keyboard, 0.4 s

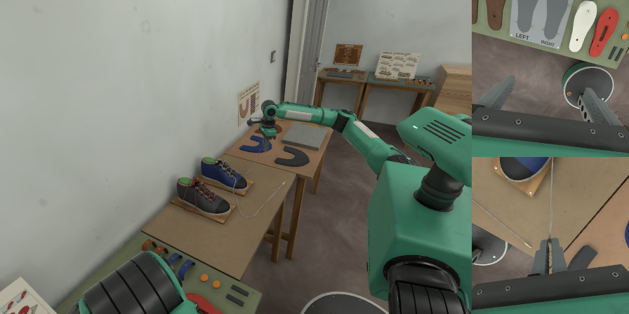R 140 630 1061, -4 100 -1, -29 -1 96, 5. L -102 449 118, 0 100 0, 41 0 91, 110. Base. Camera 817, -1 54 84, 100 2 0

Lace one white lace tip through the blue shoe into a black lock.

R> a89 r20 w20 k2 e14 j11 x5
